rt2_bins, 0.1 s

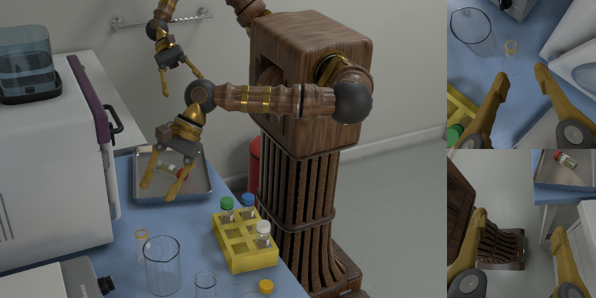R 379 -108 115, -10 82 -57, 93 -13 -35, 100. L 612 400 137, 56 22 -80, 68 -67 30, 41. Camera 833 1235 763, -34 -78 -53, -92 40 1

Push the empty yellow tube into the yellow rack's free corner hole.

0 128 128 128 128 128 128 0 134 134 126 143 132 120 152
